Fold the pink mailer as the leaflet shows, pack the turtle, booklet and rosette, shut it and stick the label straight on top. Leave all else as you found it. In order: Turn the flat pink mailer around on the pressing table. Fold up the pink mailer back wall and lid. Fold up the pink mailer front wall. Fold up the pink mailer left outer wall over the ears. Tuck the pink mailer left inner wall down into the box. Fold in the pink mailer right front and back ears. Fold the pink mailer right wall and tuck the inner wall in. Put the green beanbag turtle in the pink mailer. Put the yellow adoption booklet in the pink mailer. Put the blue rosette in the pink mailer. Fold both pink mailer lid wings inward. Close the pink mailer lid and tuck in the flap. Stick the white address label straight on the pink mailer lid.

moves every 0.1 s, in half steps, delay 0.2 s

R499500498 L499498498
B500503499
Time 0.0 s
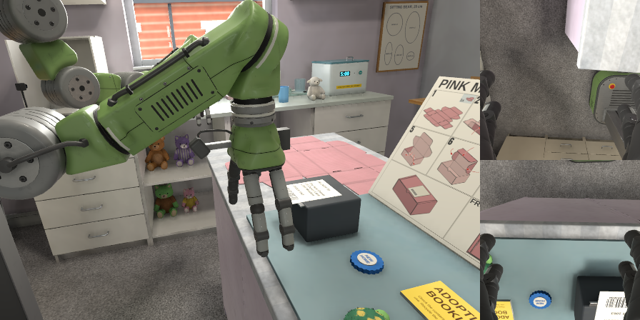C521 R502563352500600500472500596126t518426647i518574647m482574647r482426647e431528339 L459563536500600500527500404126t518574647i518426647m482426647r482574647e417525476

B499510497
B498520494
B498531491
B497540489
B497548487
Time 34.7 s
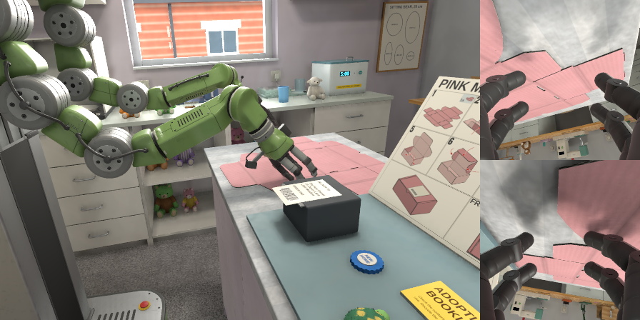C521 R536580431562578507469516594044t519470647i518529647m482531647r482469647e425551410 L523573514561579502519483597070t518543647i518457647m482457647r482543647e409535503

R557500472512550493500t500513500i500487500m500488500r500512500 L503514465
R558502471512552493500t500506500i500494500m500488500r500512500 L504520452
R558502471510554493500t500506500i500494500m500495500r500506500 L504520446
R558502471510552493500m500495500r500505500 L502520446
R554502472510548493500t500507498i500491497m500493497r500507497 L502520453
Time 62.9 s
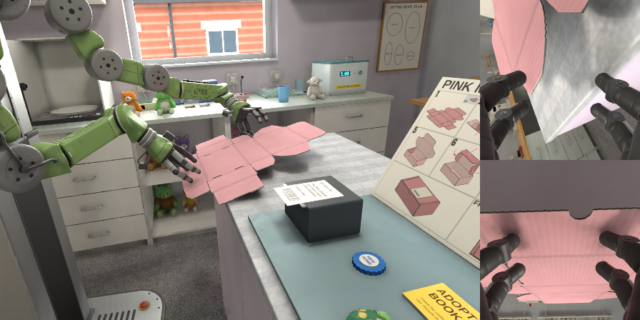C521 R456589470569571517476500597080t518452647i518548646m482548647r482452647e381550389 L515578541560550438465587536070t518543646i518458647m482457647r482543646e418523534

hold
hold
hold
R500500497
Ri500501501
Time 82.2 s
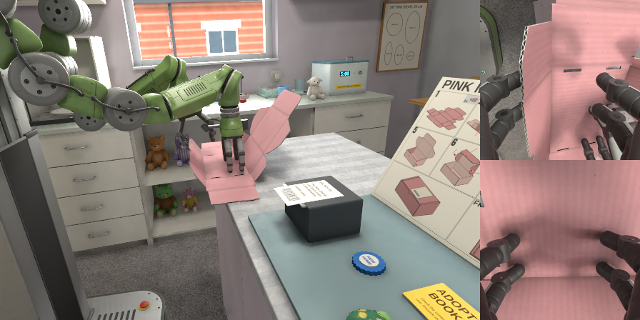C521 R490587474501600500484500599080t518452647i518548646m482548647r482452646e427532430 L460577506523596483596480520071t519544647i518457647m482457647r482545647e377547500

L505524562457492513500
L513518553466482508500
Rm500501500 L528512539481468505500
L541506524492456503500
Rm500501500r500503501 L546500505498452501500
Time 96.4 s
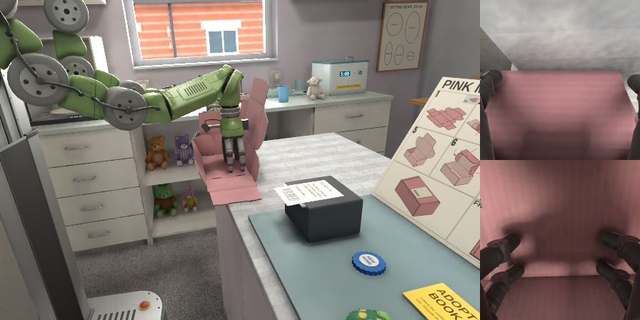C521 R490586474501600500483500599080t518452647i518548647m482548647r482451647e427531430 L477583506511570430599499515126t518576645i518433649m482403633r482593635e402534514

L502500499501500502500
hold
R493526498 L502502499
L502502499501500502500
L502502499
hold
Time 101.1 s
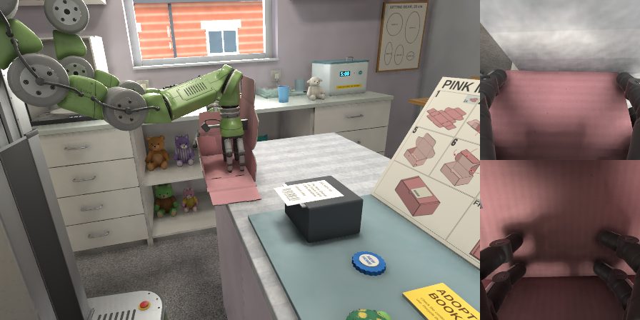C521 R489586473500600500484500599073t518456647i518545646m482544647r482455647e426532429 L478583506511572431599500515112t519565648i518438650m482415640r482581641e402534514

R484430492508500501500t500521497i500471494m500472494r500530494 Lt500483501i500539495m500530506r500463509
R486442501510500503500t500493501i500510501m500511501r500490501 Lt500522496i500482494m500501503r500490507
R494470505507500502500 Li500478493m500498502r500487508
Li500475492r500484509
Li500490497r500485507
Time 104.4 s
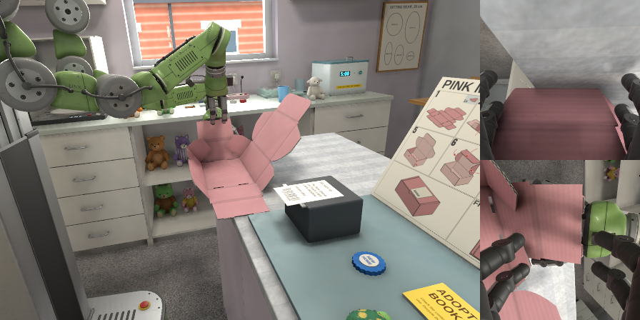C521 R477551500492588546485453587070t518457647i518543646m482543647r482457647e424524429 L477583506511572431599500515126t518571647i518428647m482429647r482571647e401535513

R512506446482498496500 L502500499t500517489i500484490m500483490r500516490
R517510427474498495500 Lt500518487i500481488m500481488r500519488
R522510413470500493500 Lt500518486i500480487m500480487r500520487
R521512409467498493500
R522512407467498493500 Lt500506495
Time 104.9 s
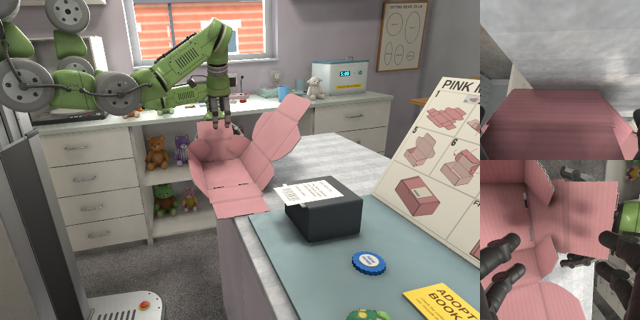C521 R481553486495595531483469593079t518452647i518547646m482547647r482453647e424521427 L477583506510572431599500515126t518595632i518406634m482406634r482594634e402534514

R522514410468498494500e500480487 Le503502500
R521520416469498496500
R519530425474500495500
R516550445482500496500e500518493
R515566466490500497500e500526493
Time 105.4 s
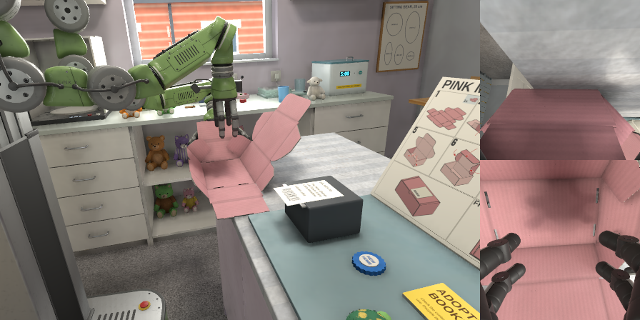C521 R486557465498600507480493598079t518452647i518547646m482548647r482452647e424518424 L477583506510572431599500515126t518601627i518399629m482398629r482602629e402535514

R513576480e501538494 L499500498e503502500
R510582487e500530497 Le503496500
R510578490 L500504497500504497500
R508572491 L502510499501506494500
R504558495 L500516500502508493500
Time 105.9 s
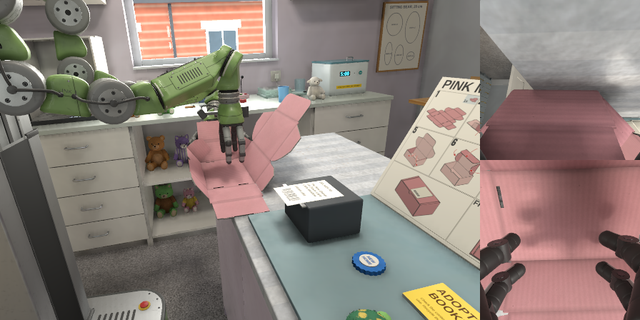C521 R490577458499600500481500598079t518452647i518547646m482548647r482452647e424526421 L477583506510572431599499514126t518601627i518399629m482398629r482602629e402534514

R500540497 L500516500501510492500
R499528498 L502516499501512492500
R499522498e501522502 L502518499501512492500e508500504
R497518500 L503514500501508492500
R498522497 L502512499501506494500
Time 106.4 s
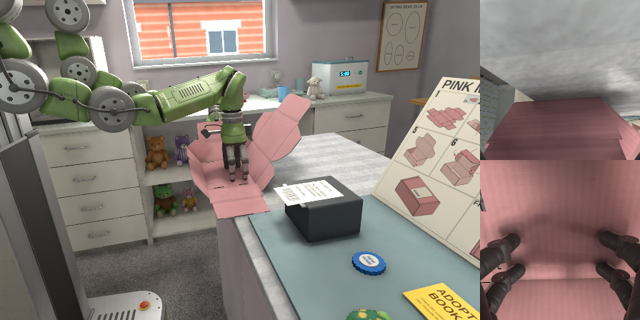C521 R491587458501600500481500598079t518452647i518547646m482547646r482452646e423531421 L478588506509572431600493505126t518601627i518399629m482398629r482602629e404535514

R498524497i500502501
Rm500502500
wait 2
R498522497498500501500r500501501
Ri500502502m500502501r500501502
L506502501
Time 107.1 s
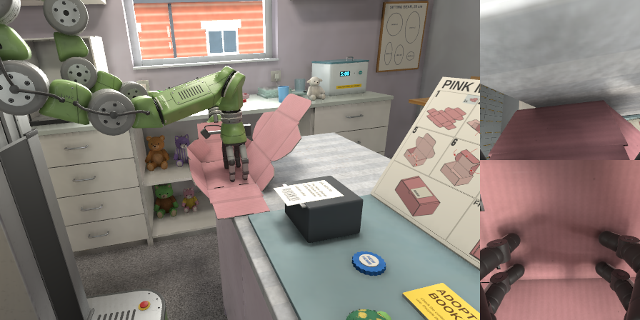C521 R491587458501600500480500598079t519452647i518547646m482547646r482452646e424531421 L478589506509572431599490503126t518601627i518399629m482398629r482602629e404536515

Ri500503502
R496524498
Rm500502500
Rm500502500
hold
L504500495
Ri500504501 L506500485
L510502470
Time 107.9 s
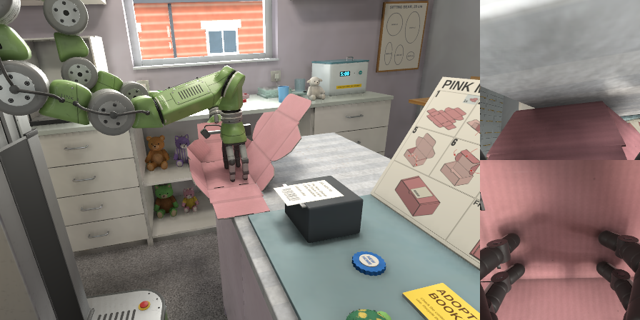C521 R491586458501600501480500598079t518452647i518547647m482549647r482452647e424531421 L478590506509572431599490503126t518601627i518399629m482398629r482602629e405536515

L512502456
L511502452
Ri500505501 L512500453500498500500
Rm500500499 L508502458500492500500
L505500461500484500500
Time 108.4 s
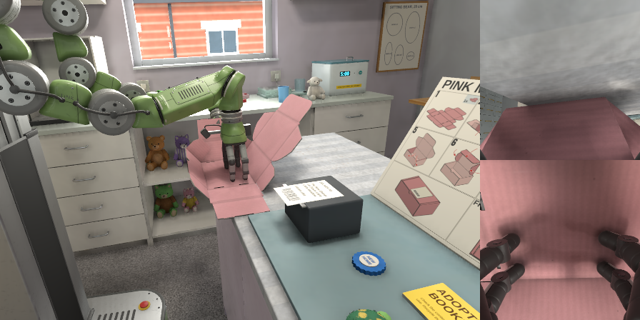C521 R491586458501600501480500598079t518452647i518547647m482549647r482452647e424531421 L480590498509572431599490503126t518601627i518399629m482398629r482602629e404537512

Rm500499500 L502502463500480500500
L501502469502478499500
Ri500506501 L503502478502484499500
Rr500502501 Lr500497502
Ri500508501
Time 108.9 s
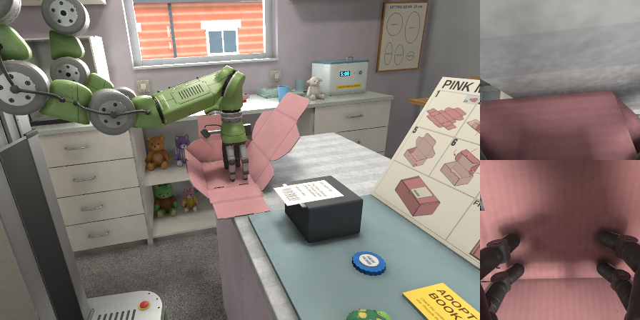C521 R491586458501600500480500598078t518452647i518546647m482548647r482450647e424531421 L481590490520572433598490519126t518601627i518399629m482396627r482604627e396540506

Ri500509500r500504500 Lm500503502
Rr500505500
Ri500510500 L503500490t500496503i500505503m500502502r500495503
Rr500506501 L503500490501498502500t500490508i500511507m500501501r500489507
Ri500510501 L501498492501498504500t500488510i500513509r500487509
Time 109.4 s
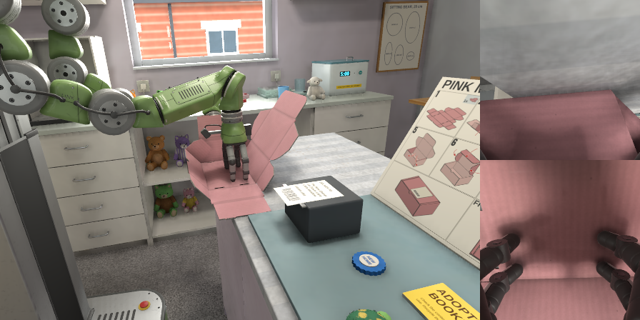C521 R492587458501600501480500598078t518452647i518546646m482548647r482450646e424532421 L481590489521571433598489519126t518601627i518399629m482397628r482601629e396540506

Rm500499500r500506501 L498494491t500489509i500512508r500487508
Ri500511501 L497488492502498506500t500487509i500510506r500501499
Rr500507501 L497488492500498507500t500487508i500511507
L497486492499500508500t500488507i500513507
L496488495t500490506r500502499
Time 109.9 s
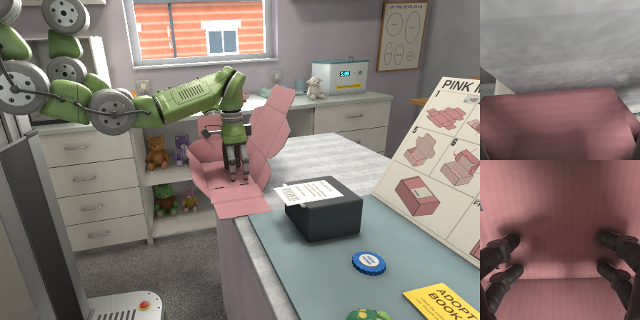C521 R492587457501600501480500598079t518452647i518547646m482549647r482451646e424532421 L480588489520572433598491520126t518585640i518415640m482396627r482595633e395540506

Ri500511500 L498488497499500506500t500492504i500505503
Rr500506501 L499488498499500506500i500503501
L500488500498500507500t501503497i500507502m500505504r500495503
L500488500499500506500t500499499i500516504m500511508r500488507
Ri500510501 L500488500499500506500t500492501i500525505m500518512r500480511
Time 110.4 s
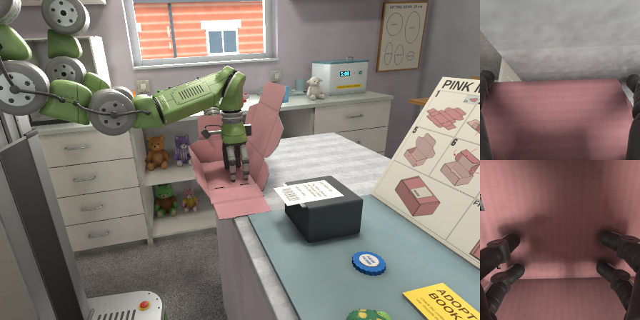C521 R492587457501600501480500598080t518452647i518548646m482548647r482452646e424531421 L479585489517571432598495520126t518574646i518426646m482397628r482598631e396538507

Rr500506502 L499486498498500504500t500488504i500527505m500520513r500478512
L502488499498498504500m500517510r500481509
L503490498t500494502i500521503r500484507
L505492496500498503500m500510506r500487506
Ri500511500 L505494496
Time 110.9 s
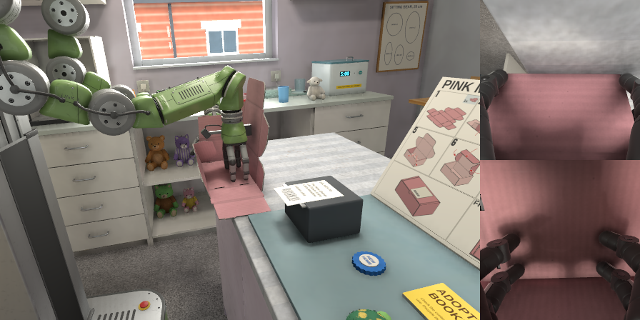C521 R492586457501600500480500598080t518452647i518548647m482548647r482452647e424531421 L478583489514571431598499520112t519566648i518438650m482413639r482583640e397537507

L505496496501500502500m500507504r500489505
L505498496
Ri500511500r500506500
L503500498503498500500
L504502499
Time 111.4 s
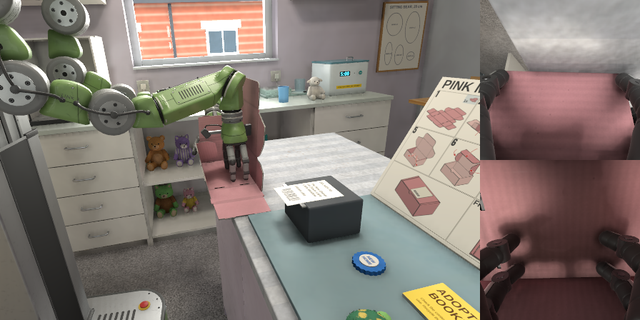C521 R492586457501600500480500598080t518452647i518548647m482548647r482452647e424531421 L478583489513571431598501519110t519564648i518439650m482416641r482581641e398537507

hold
Rr500506501
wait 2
L504500499
L503500500499500498500
L502498503
L501498504499498498500
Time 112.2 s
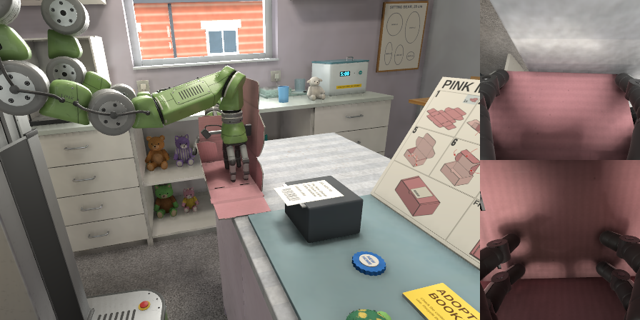C521 R492587457501600501480500598081t518452647i518549646m482548647r482452646e424531421 L478583489513572432598501520110t518564648i518439650m482416641r482581641e397537507

hold
Rr500505501 L502498503
hold
Ri500509500
Rt500502500i500502501m500497500r500506501
R494522502t500504500i500496500m500495500r500505500
R494520502t500504500i500495500
Rt500503500i500495500r500505500
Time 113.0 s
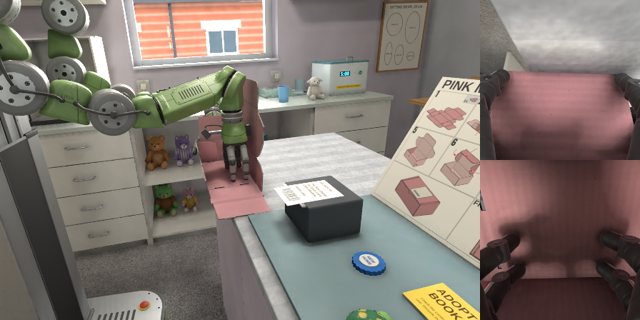C521 R492587457501600501480500598081t518452647i518549646m482548647r482453646e424531421 L478583490514571431598501520108t518563648i518440650m482417642r482581641e397537507

Rt500509500i500485500m500486500r500516500
R500500500500500500500t500523497i500466495m500467494r500536495 L500500500500500500500
Rt500536491i500450485m500450484r500552485
Rt500531490i500457484m500459484r500543484 Lm500505502
Rt500516494i500478491m500479491r500522490
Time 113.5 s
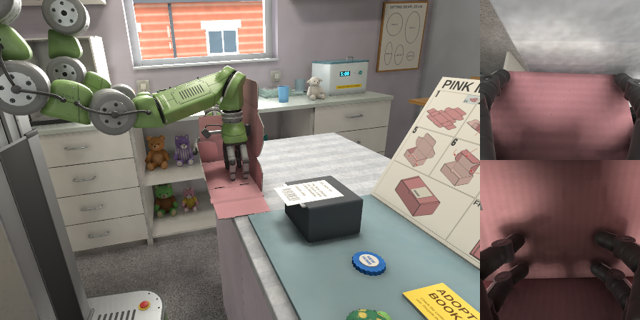C521 R492586458501600500480500598043t518469645i518527644m482526644r482473645e424531421 L478583490514571431598501520105t518563648i518442651m482418642r482581641e397537507

R496496498t500503500i500497502m500495500r500507499
Rt500476508i500533513m500529511r500471510
R496502498t500481507i500530511m500525509r500476509 Lt500497501i500519502m500507503r500485506
R493510498t500480504i500530507m500527506r500473506 L496498498500500497500
R492516496500500503500t500483501i500520501m500521501r500479501 L496496498
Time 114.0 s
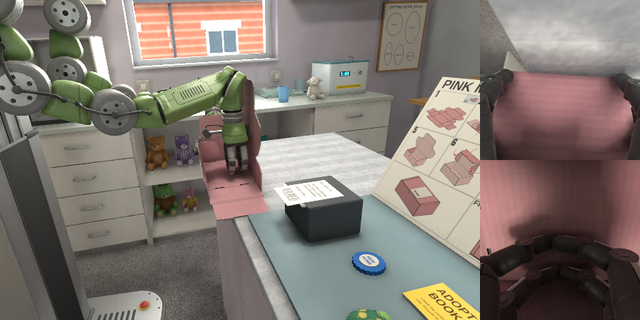C521 R492587458501600500481500598020t518478644i518514643m482516643r482484643e424531421 L478583490514571431598501521104t518563649i518443651m482420643r482582641e397537507

R492510496t500482500i500518501m500521501r500478501 L496496498502502496500t500499500m500505502
R495500494t500483499i500518501m500520500r500478500 Li500518501r500486506
R494484492i500514500m500516500r500482500 Lm500504502
R493468488t500500501i500506500m500511500r500487500 Lt500501499i500516501m500502501r500487505
R489448483t500504501i500498500m500501500r500501500 Lt500503499i500514501m500501500r500488505
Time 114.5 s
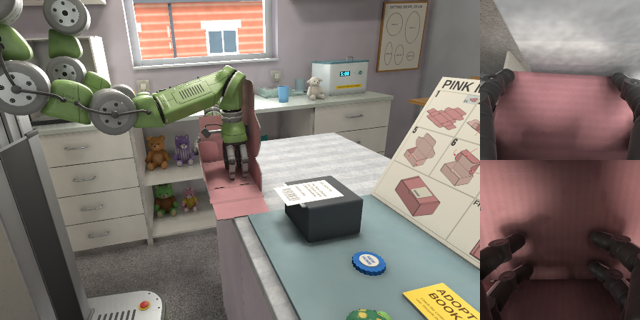C521 R491586458500600500481500598075t518454645i518545647m482545646r482455646e423531421 L478583490514571431598501520100t518560649i518444651m482423644r482582641e396537507

R485438484503500500500i500495500m500493500r500507500 Lt500504499i500512501m500499499r500490504
R480430497512500503500t500503500m500492500r500509500 Lt500505500i500509501m500497499r500492504
R480426513522500506500m500494500 Lt500504500m500497499r500493504
R477422530530498507500t500501501 Lt500499500i500513501m500501501r500489505
R476422541536498508500 Lt500495501i500517501m500507503r500485506
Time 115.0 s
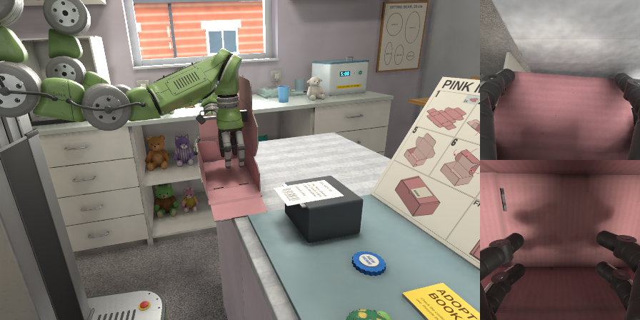C521 R488572456500600506481494598071t518457646i518544646m482545646r482455646e421526418 L478583490514571431598500520105t518565648i518445651m482420643r482583640e396537507

R475424547537500509500 Li500517501m500508503r500484506
R476432554536500511500 Lt500485502i500526495m500521505r500472509
R477448563532500509500 Lm500520505
R479464569525500506500 Lt500514497i500486496m500494498r500494505
R481482567518500504500 Li500476495m500499502r500487507
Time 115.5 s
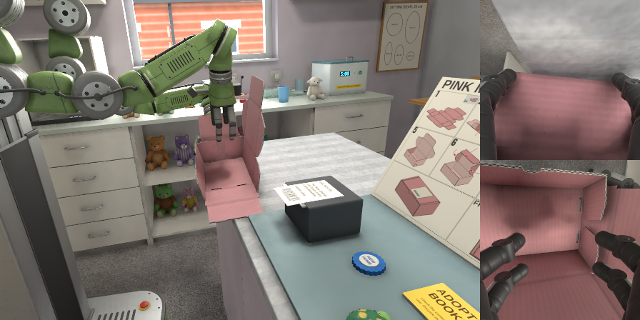C521 R483555467494594533481467592070t518457647i518544646m482544646r482456646e420520416 L478583490514571431598500520096t518559650i518447651m482423644r482583640e396537507

R485496559512500503500 Li500471497m500501503r500487507
R489504538 Li500487498m500508505r500486507
R493504520 Lm500510505r500485507
R496502505 Lm500511505r500484506
Li500501500m500513505r500482506
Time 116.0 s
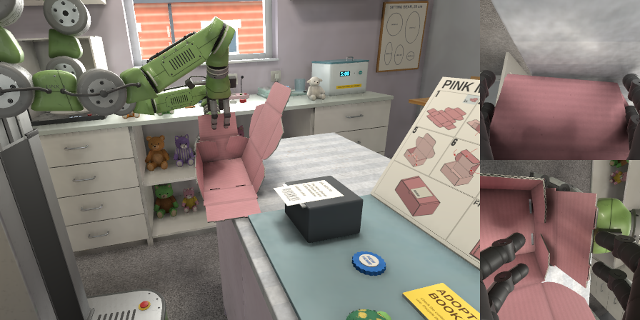C521 R479550483491588546483453587070t518457647i518544646m482544646r482456646e421520419 L478583491515571431598500520126t518572647i518426646m482420644r482580644e396537507

R498500497 Li500501500m500514505r500481506
Lm500515506r500481506
Lm500516506r500480506
R499498496t500497500i500502501m500502501r500498501 Lm500517506r500479506
R500498487t500495500i500504501m500504501r500496501e502504496 Lm500518506r500479506
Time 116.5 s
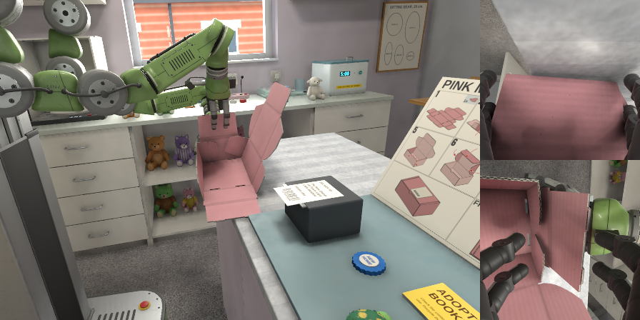C521 R479551484491588546483453587070t518457647i518544646m482544646r482456646e421520420 L478583491515571431598499521126t518573647i518428647m482422645r482578645e396537507

R503496475t500495500i500504500m500504500e504504492 Lm500519506r500478506
R510498457496500498500e503500488 Lm500519506r500477506
R518498444490500497500e506494488 Lm500519506r500476507
R518506438480502497500 Lm500519506r500475507
R518512441471504495500 Lm500520506r500474507
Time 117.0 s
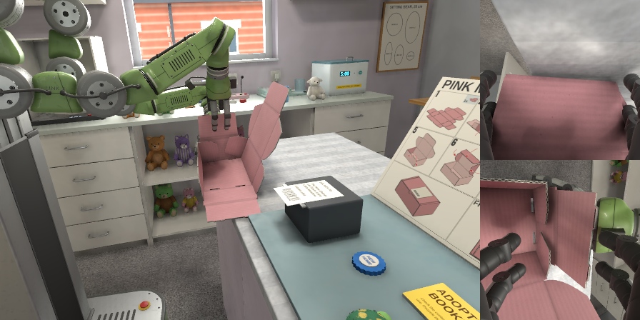C521 R481551478492589544483455588079t518452647i518548647m482548647r482453647e421520418 L478583491515571431598500521126t518573647i518428647m482424645r482577645e396537507

R517518447462506494500 Lr500473507
R517520449460506493500 Lm500520506
R517524449461506492500 Lm500520506r500472507
R516530452464504492500 Lm500521506r500471507
R512548460472504493500 Lr500470507
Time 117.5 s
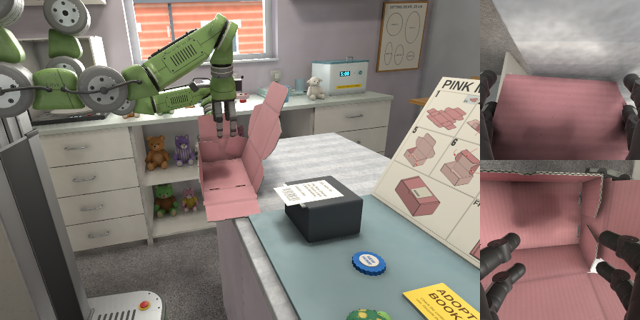C521 R486555464497598518485482597080t518452647i518548647m482548646r482453647e422518419 L478583491515571431598500521126t518573647i518428647m482425646r482577645e396537507

R511564472482502496500 Lr500469507
R510580480 Lm500522506r500468507
R509588486497500500500
R506588488 Lr500467507
R504576492
